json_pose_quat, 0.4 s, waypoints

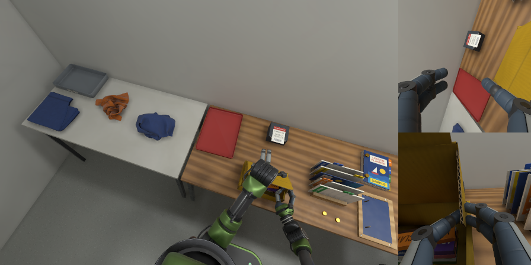R 551 -108 109, 100 4 -9, 4 -100 3, 0, tips 0 -8 144, 12 6 145, -12 6 146. L 565 71 353, 81 -6 -58, -58 -22 -78, 54, tips 0 36 146, 12 -35 147, -12 -35 147. Base. Camera 142 231 1228, 46 17 -87, 33 -94 -1
{"right": {"position": [0.551, -0.108, 0.109], "rotation": [0.002, -0.738, -0.026, -0.675], "gripper": 0.000, "thumb": [0.000, -0.008, 0.144], "index": [0.012, 0.006, 0.145], "middle": [-0.012, 0.006, 0.146]}, "left": {"position": [0.565, 0.071, 0.353], "rotation": [0.263, -0.686, 0.566, -0.373], "gripper": 0.054, "thumb": [0.000, 0.036, 0.146], "index": [0.012, -0.035, 0.147], "middle": [-0.012, -0.035, 0.147]}, "base": [0.000, 0.000, 0.000]}

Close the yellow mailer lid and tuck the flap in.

{"right": {"position": [0.551, -0.107, 0.108], "rotation": [0.000, -0.739, -0.026, -0.673], "thumb": [0.000, 0.006, 0.137], "index": [0.012, -0.012, 0.135], "middle": [-0.012, -0.001, 0.143]}, "left": {"position": [0.553, 0.014, 0.303], "rotation": [0.299, -0.643, 0.639, -0.299], "index": [0.012, -0.035, 0.146]}}
